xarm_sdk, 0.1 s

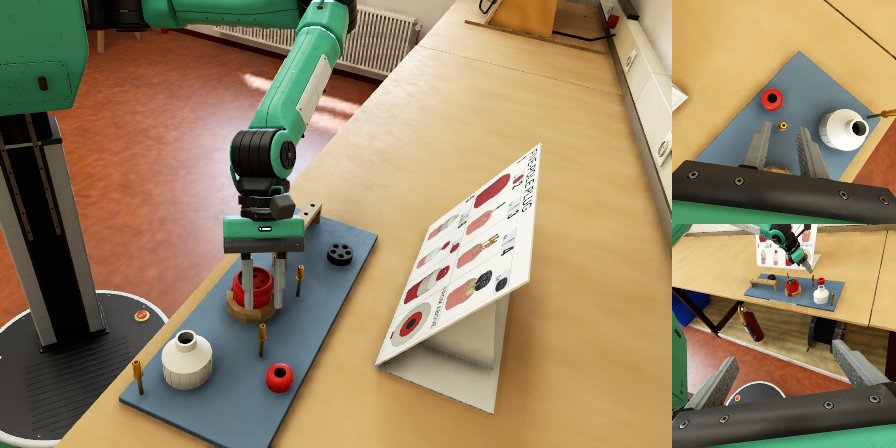R 371 -232 366, 27 80 -54, 94 -34 -4, 110. L 700 274 122, 49 -17 -86, -33 -94 0, 31. Camera 1153 49 652, -65 47 -60, 50 86 13
right.set_servo_cartesian([371.0, -232.0, 366.3, -176.2, -57.5, 67.0])
right.set_gripper_position(850)
left.set_servo_cartesian([699.5, 273.5, 122.0, 179.8, -31.0, -19.0])
left.set_gripper_position(237)

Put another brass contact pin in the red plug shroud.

right.set_servo_cartesian([370.9, -232.0, 366.3, -176.2, -57.5, 66.9])
left.set_servo_cartesian([700.7, 273.2, 119.1, 179.8, -31.0, -19.0])
left.set_gripper_position(214)
